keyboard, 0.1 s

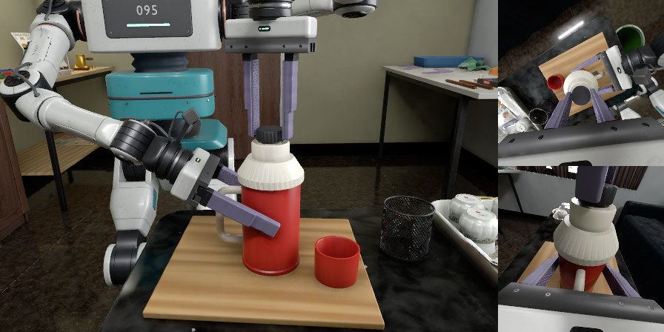R 31 284 582, 87 49 -5, -6 0 -100, 99. L 32 138 582, 0 100 0, -92 0 40, 45. Base. Camera 391, -1 32 95, 100 2 0

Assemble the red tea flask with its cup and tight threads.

R> x10 L> z14
